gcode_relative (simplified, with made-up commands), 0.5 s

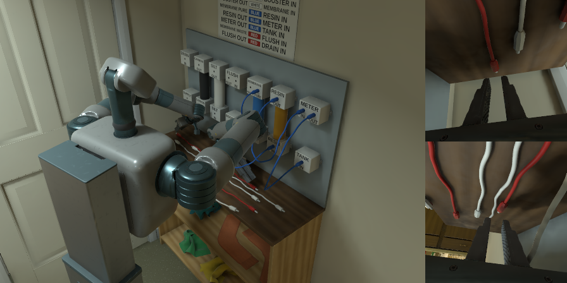R 609 -98 56, -11 -78 -62, 99 -14 0, 22. L 774 460 54, 22 70 -68, -96 29 0, 21. Base. Camera -527 -753 1042, 68 52 -52, 59 -80 -2

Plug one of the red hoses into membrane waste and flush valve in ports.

T1 G91 G1 X6.3 Y-5.0 Z-27.6 A9.4 B-1.4 C-0.5 S21.6
T2 G91 G1 X-0.8 Y-0.4 Z-26.0 A-5.5 B1.9 C1.5 S21.3
